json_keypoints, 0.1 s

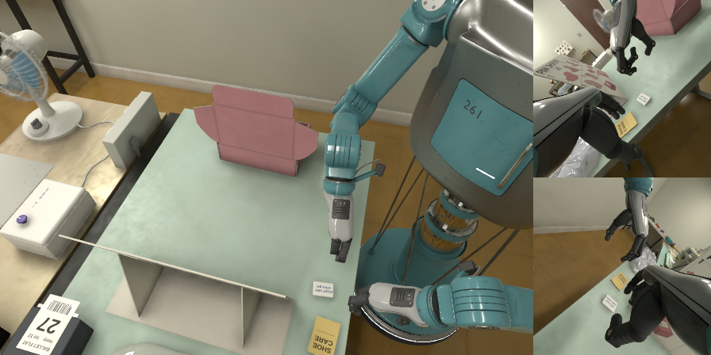R 457 -28 118, 0 0 -100, 62 78 0, 27, tips 16 18 106, 16 76 107, 6 43 74. L 483 136 119, 0 -1 -100, -61 79 0, 66, tips 15 -7 125, 21 -87 125, 4 -88 125. Base. Camera 786 239 850, -31 -55 -78, -85 52 -3
{"right": {"points": [457.7, -27.6, 237.6, 442.5, -46.1, 117.7, 471.9, -9.3, 117.5], "thumb": [15.9, 17.6, 106.3], "index": [16.3, 76.1, 107.1], "middle": [6.0, 43.3, 74.3]}, "left": {"points": [483.5, 137.1, 238.9, 457.1, 170.3, 118.7, 509.3, 102.4, 119.0], "thumb": [15.3, -6.9, 124.7], "index": [21.0, -87.4, 125.5], "middle": [4.1, -87.7, 125.4]}, "base": [0.0, 0.0, 0.000]}

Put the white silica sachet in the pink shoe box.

{"right": {"points": [477.7, -14.0, 217.4, 463.0, -32.4, 97.4, 492.4, 4.4, 97.5], "thumb": [15.8, 17.5, 106.1], "index": [16.3, 76.3, 107.2], "middle": [5.5, 43.3, 74.0]}, "left": {"points": [519.7, 125.2, 221.1, 493.5, 158.3, 100.9, 546.4, 90.8, 101.3], "thumb": [15.3, -6.5, 124.7], "index": [21.0, -87.2, 125.7], "middle": [4.4, -87.7, 125.3]}, "base": [-0.2, -0.2, 0.000]}
